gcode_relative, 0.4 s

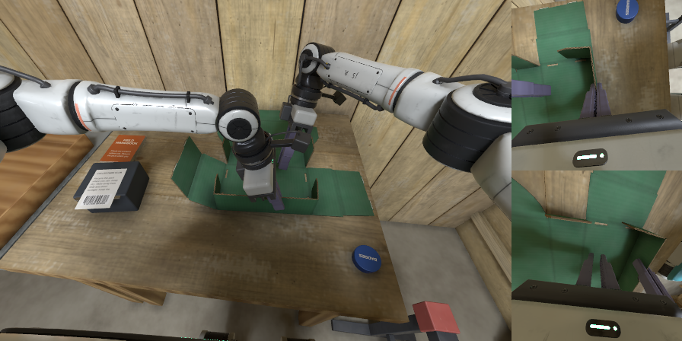R 545 -47 50, -29 19 -94, -96 -4 28, 16. L 412 -33 50, 2 -31 -95, -100 0 -2, 2. Base. Camera 146 5 479, 65 4 -76, 6 -100 0

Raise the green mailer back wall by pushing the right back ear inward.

T1 G91 G1 X36.6 Y-46.5 Z40.8 A-6.8 B-10.6 C0.0 S84.8
T2 G91 G1 X-0.8 Y-0.1 Z-8.0 A0.0 B0.0 C0.0 S0.1
